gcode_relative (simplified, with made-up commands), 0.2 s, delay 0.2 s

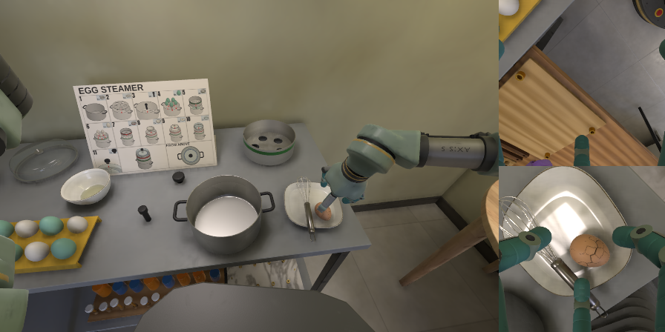R 498 -193 81, 28 4 -96, -90 -35 -27, 64, tips 0 -40 147, 35 20 147, -35 20 146. L 165 588 213, 0 0 -100, 0 -100 0, 142, tips 0 82 147, 71 -41 147, -71 -41 147. Base. Head 4 44. Camera 107 7 566, 71 5 -70, 7 -100 0

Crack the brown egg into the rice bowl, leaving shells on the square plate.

T1 G91 G1 X-0.2 Y0.0 Z-2.2 A2.4 B1.2 C1.5 S60.4
T1 M100 (thumb) 0.0 3.2 0.1
T1 M100 (index) -2.7 -0.7 0.1
T1 M100 (middle) 3.1 -1.9 -0.4
